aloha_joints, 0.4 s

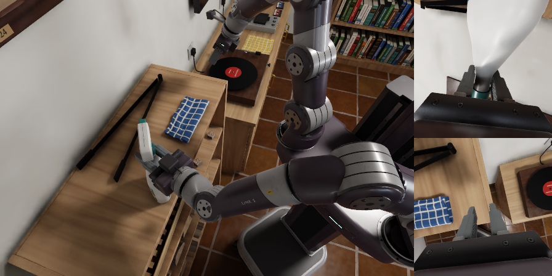R joints 92 21 -12 123 30 31 119, 106 -605 423, 25 -34 -91, -82 -58 -1, 28. L joints -36 40 11 81 -54 -47 38, 506 -303 492, 29 -95 -14, 96 29 0, 33. Torso joints 860. Camera 553 68 1032, -30 -50 -82, -85 53 -1
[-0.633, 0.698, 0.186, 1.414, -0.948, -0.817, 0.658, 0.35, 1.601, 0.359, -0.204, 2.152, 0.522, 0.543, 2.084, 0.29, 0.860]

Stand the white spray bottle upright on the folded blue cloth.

[-0.633, 0.695, 0.178, 1.411, -0.965, -0.812, 0.687, 0.25, 1.602, 0.359, -0.204, 2.152, 0.523, 0.543, 2.082, 0.29, 0.860]
